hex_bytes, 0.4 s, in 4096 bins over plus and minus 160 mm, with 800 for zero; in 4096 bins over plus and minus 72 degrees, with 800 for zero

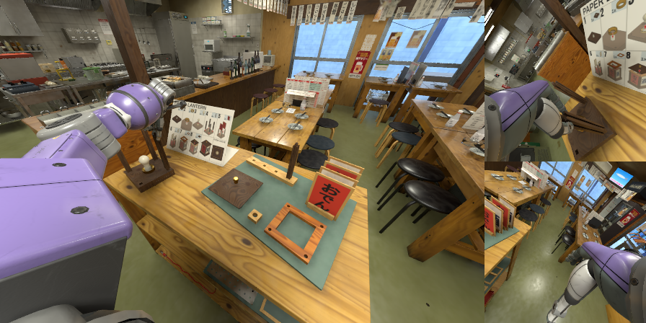R 504 200 -49, 0 100 0, 65 0 76, 96, tips 15 -12 123, 21 106 124, 4 106 125, -13 107 122. L -373 338 622, -17 97 -17, 74 1 -68, 6, tips 15 -32 124, 16 -61 125, 7 -45 62, -10 -44 56. Base. Head 40 37. Camera 554, 0 60 80, 100 0 0

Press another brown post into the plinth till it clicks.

80080080080080080000080080080080080080080080080080080080082880F8708097F57FEFFF800800800800800800800800800800800800800800800800800
